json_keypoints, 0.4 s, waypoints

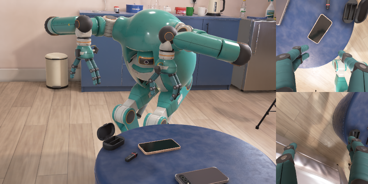R 525 -52 700, 0 0 -100, 0 100 0, 126, tips 0 -75 146, 12 74 147, -12 74 147. L 451 309 687, -1 0 -100, 0 -100 0, 75, tips 0 51 146, 12 -41 147, -12 -41 147. Camera 1485 859 1062, -80 -52 -30, -56 83 5
{"right": {"points": [525.3, -52.4, 820.5, 525.5, -125.5, 700.5, 525.4, 20.6, 700.4], "thumb": [0.0, -74.9, 145.6], "index": [11.5, 73.6, 146.7], "middle": [-11.5, 73.6, 146.7]}, "left": {"points": [451.6, 308.8, 806.6, 450.6, 261.2, 686.6, 450.6, 356.3, 686.6], "thumb": [0.0, 50.8, 146.1], "index": [11.5, -41.4, 146.9], "middle": [-11.5, -41.4, 146.9]}}

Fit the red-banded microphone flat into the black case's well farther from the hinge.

{"right": {"points": [525.0, -52.7, 819.9, 525.1, -125.8, 699.9, 525.0, 20.3, 699.9]}, "left": {"points": [523.9, 300.2, 750.8, 523.5, 257.2, 631.0, 524.1, 341.9, 630.6], "thumb": [0.0, 44.8, 145.1], "index": [11.5, -37.3, 146.4], "middle": [-11.5, -37.3, 146.4]}}
